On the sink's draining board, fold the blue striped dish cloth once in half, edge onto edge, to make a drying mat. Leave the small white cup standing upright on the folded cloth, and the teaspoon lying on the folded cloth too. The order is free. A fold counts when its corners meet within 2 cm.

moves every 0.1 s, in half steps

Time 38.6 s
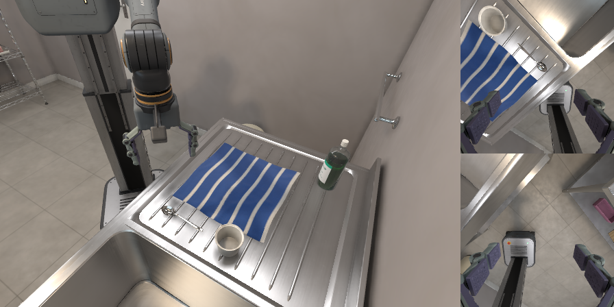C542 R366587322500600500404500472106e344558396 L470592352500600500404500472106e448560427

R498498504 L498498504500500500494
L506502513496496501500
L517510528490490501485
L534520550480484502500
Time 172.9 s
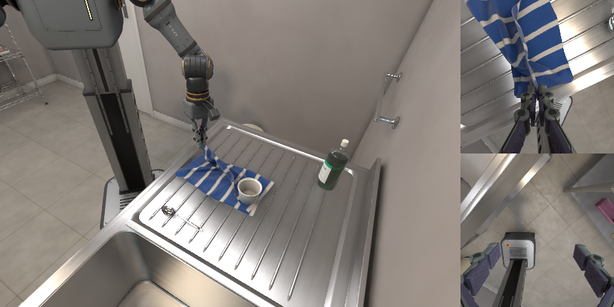C542 R366598322500600500404500472106e344569396 L483623404503599487420495441002e474595488

L470508484501474501500
L471510483501474501500
L468510483501474501500
L470512481501476501500
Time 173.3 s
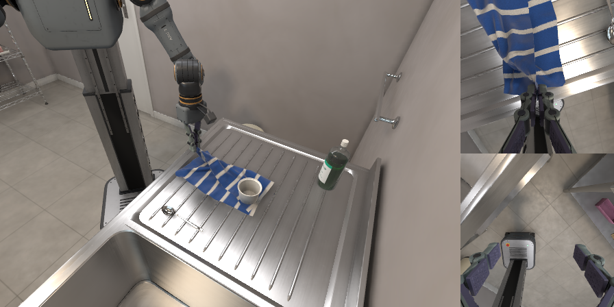C542 R366598322500600500404500472106e344569396 L479625401504599488429494430002e466600483

L471516483503476500500
L471518483503478500500
L471520483503480500500
L471524483501482501500
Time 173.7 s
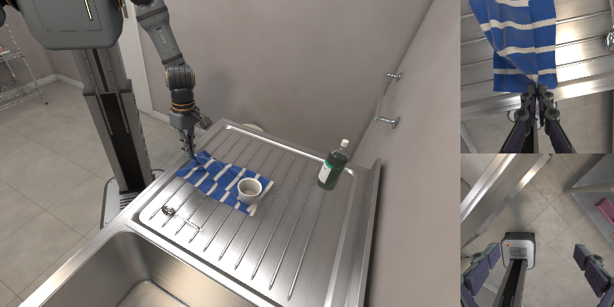C542 R366598322500600500404500472106e344569396 L474628398505599490438495422002e457603478

L474528483503484503500
L475532485503484503500
L478532485504486502500
L485522489
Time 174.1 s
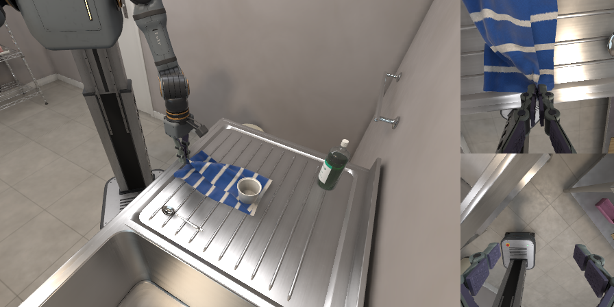C542 R366598322500600500404500472106e344569396 L470633396504600493445496417002e450605474

L490512495
hold
hold
L500498503
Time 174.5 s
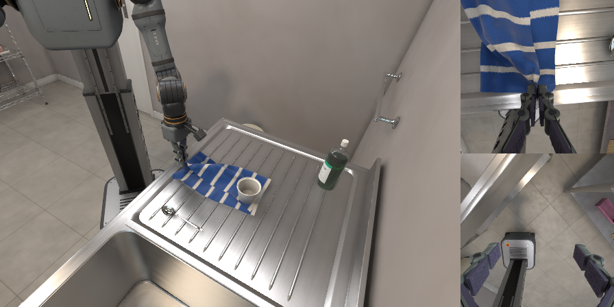C542 R366598322500600500404500472106e344569396 L469635395504600493447497416002e448605473

hold
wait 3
L501498501
hold
hold
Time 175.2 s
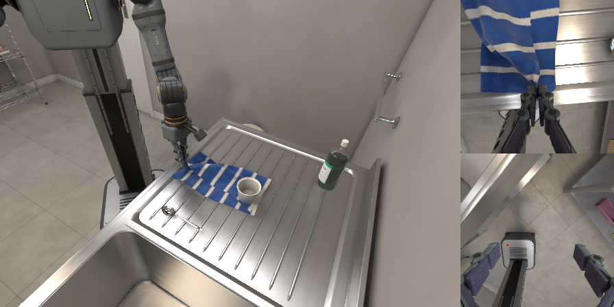C542 R366598322500600500404500472106e344569396 L470635395504600493447497416002e448605473

hold
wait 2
L493506495504498502500
L486516491507498502500
L482526486508498503500
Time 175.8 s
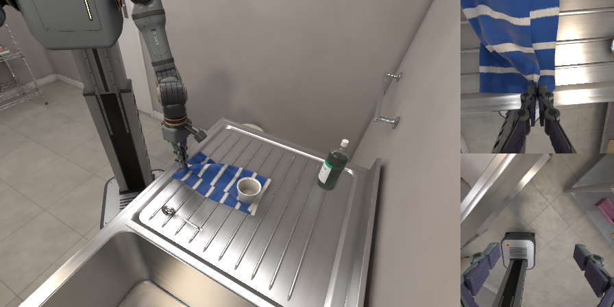C542 R366598322500600500404500472106e344569396 L469635394504600495447497415002e447605471

L482530486507500502500
L486530488504500502500
L490526492503500500510
L495518494500500500507
